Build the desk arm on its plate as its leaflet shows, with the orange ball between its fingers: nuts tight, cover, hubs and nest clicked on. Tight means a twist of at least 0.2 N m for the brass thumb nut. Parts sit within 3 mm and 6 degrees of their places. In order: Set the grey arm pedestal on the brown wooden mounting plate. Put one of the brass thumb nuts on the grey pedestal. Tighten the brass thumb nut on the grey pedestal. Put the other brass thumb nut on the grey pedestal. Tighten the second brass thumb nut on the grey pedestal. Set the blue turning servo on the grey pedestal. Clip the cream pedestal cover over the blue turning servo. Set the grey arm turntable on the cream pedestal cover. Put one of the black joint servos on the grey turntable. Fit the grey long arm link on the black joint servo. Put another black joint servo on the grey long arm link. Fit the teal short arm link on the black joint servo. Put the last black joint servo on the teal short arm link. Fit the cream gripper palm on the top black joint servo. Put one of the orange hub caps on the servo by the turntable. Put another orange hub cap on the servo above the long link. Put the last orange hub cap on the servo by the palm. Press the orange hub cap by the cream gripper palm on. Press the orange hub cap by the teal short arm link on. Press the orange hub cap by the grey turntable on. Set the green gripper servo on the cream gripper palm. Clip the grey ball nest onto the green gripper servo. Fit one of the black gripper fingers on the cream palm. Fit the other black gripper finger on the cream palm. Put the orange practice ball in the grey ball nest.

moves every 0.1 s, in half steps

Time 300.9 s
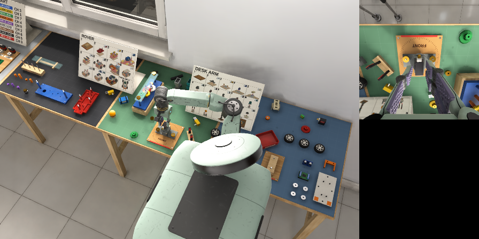C555 R469887510500600501409500542031e557833490

R549426512500530500504
R572432517500544500500
R587446520497552499506
R590452523497556499500
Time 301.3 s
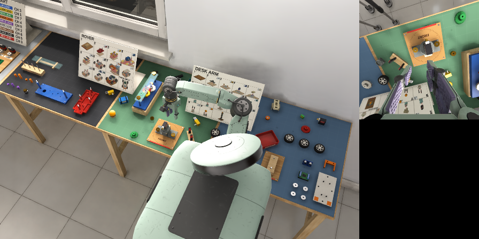C555 R484873514500600500426500567038e568825484

R592452522499558498503
R592450522500558500500
R592450522500558500500
R591452520499556498500
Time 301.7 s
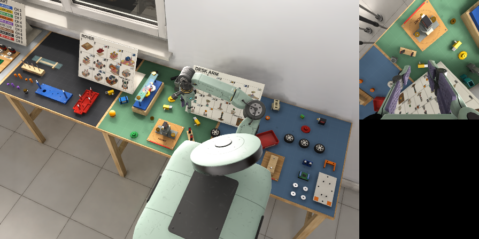C555 R504862518500600500463500593041e582819475

R589452521499556498503
R592452522499558498500
R594450521499558498500
R592450522500556500500
